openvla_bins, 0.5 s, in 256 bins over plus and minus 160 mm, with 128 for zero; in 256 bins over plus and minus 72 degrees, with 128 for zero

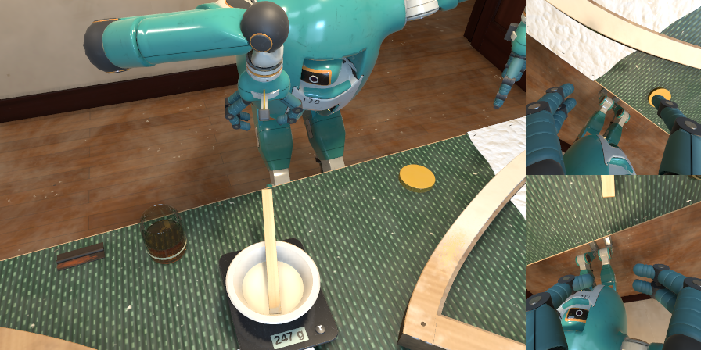R 1 -101 825, -1 50 87, -100 4 -3, 50, tips 0 -34 131, 12 33 132, -12 32 132. L 529 -193 917, 1 70 72, -56 60 -58, 110, tips 0 64 145, 12 -63 147, -12 -62 147. Camera 713, -1 -71 -71

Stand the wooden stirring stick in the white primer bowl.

done
